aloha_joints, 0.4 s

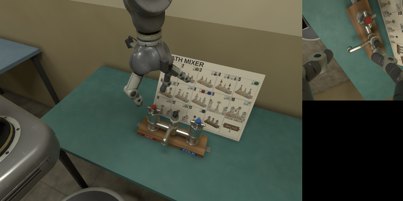R joints 41 10 16 130 -16 43 -10, 423 -174 298, 5 -2 -100, 92 -39 6, 71, tips 0 -49 175, 30 124 157, 0 46 176, -30 125 157. Torso joints 908. Camera 72 -367 661, 62 34 -70, 49 -87 1
[0.719, 0.173, 0.286, 2.273, -0.273, 0.751, -0.169, 0.47, 0.000, -0.049, 0.175, 0.030, 0.124, 0.157, 0.000, 0.046, 0.176, -0.030, 0.125, 0.157, 0.908]

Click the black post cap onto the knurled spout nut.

[0.716, 0.165, 0.287, 2.294, -0.266, 0.740, -0.164, 0.47, 0.000, -0.048, 0.174, 0.030, 0.124, 0.157, 0.000, 0.046, 0.176, -0.030, 0.124, 0.158, 0.908]
